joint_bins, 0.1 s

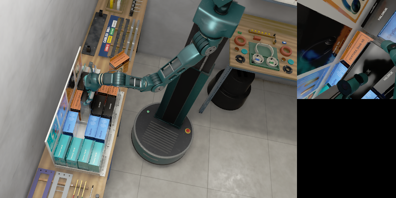R joints 42 35 93 -35 -63 -151, 470 -475 274, 15 -51 -85, -24 81 -53, 112, tips 0 35 135, 68 39 153, -69 40 152. Torso joints 796. Base. Camera 1152 6 1594, -52 -10 -85, -42 90 15

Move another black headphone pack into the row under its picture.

128 122 120 122 139 138 167 128 128 128 128 128 128 128 128 128 128 128 128 128
